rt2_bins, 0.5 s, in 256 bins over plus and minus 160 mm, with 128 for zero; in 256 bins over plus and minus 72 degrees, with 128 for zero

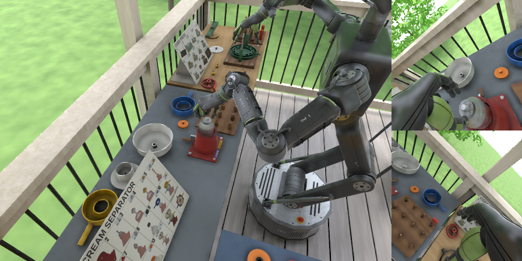R 478 -177 391, -1 0 -100, 96 26 -1, 96, tips 15 -12 123, 21 106 124, 4 106 125, -13 107 122, -28 104 102. L 526 248 225, 5 2 -100, -94 -33 -6, 46, tips 15 -16 124, 24 -77 125, 6 -77 125, -10 -40 65, -21 -39 59. Base. Camera 248 1006 964, 28 -64 -72, -92 -39 -1

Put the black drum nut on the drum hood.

0 128 128 128 128 128 128 0 128 128 128 128 128 128 128 128 128 128 128 128 128 128 128 128 128 196 128 128 128 204 128 124 128 128 134 128 129 134 128 128 127 129 128 128 128 128 128 128
